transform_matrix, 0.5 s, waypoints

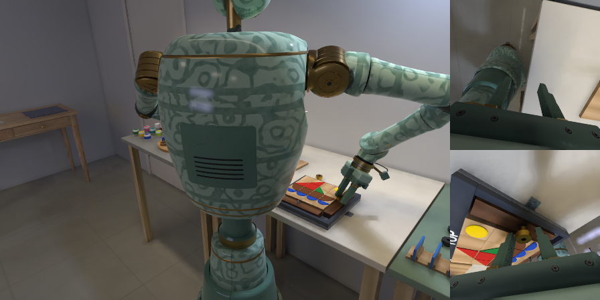R 199 -334 58, -13 40 -90, -96 -30 1, 38. L 273 125 86, 1 1 -100, 81 -58 1, 49. Base. Camera -774 -186 628, 89 25 -38, 25 -97 -4
right matrix: 0.263 -0.955 -0.135 0.199 -0.866 -0.295 0.404 -0.334 -0.425 0.011 -0.905 0.058; gripper: 0.038
left matrix: 0.583 0.812 0.011 0.273 0.812 -0.583 0.006 0.125 0.012 0.006 -1.000 0.086; gripper: 0.049
base: 0.000 0.000 0.000

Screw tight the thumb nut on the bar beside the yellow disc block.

right matrix: -0.048 -0.999 -0.004 0.201 -0.999 0.048 -0.010 -0.330 0.010 0.004 -1.000 0.063; gripper: 0.019
left matrix: 0.583 0.812 0.012 0.273 0.812 -0.583 0.006 0.125 0.011 0.006 -1.000 0.086
